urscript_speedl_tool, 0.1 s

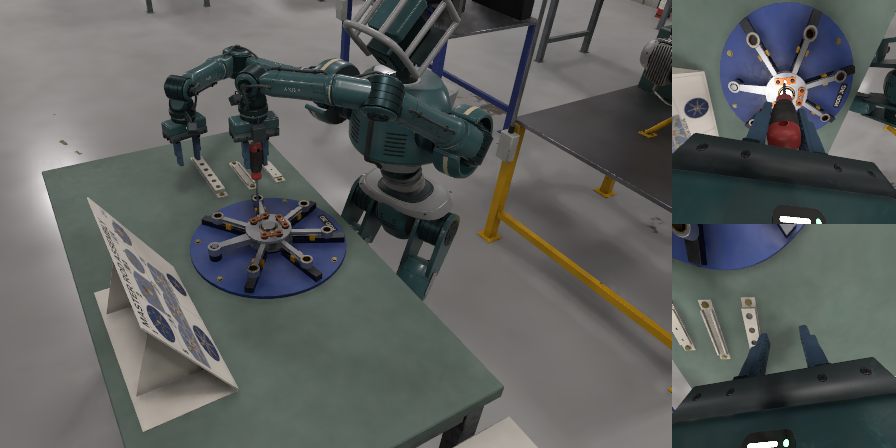R -379 813 1359, 0 100 0, -75 0 -66, 42. L -168 715 1192, 0 100 -1, 91 0 41, 33. Base. Camera 955, 3 60 80, 100 -4 0

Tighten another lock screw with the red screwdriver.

speedl(in_tool([0.000, 0.000, 0.000, 0.00, 0.00, 0.00]), a=5) # right
rq_move(158) # right
speedl(in_tool([0.002, -0.001, 0.016, 0.00, -0.01, -0.18]), a=5) # left
rq_move(255) # left
set_base([0.000, 0.000, 0.00])
